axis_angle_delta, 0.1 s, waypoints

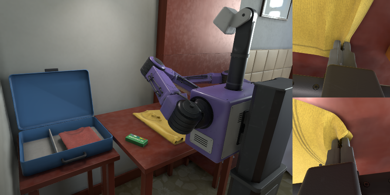R 557 -167 80, 0 -1 -100, 0 -100 1, 5. L 260 -89 76, 0 -1 -100, 0 -100 1, 4. Base. Camera -354 710 587, 78 -54 -32, -56 -83 4

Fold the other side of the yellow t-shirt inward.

right position: 0.1 1.8 3.7; rotation: 0.94 0.33 -0.03 0.7; gripper: 0.0
left position: 0.0 0.6 1.3; rotation: -1.00 0.08 0.01 4.9; gripper: 0.2
base: 0.1 0.0 0.0
